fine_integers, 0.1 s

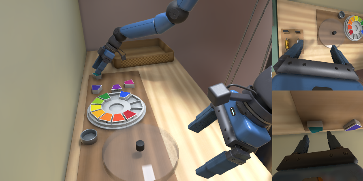R 512 -588 61, 65 -4 -76, 6 100 0, 62. L 494 197 213, 40 -37 -84, -47 -87 16, 94. Base. Camera 726 409 528, -35 -78 -52, -91 42 -3
51223,-58789,6104,686,24301,-267,6180,49402,19729,21309,26992,-6183,7132,9400,0,0,0

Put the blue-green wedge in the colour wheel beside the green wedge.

51250,-58697,5270,685,24304,-267,6180,49404,19741,21307,26991,-6183,7134,9400,-5,-9,1
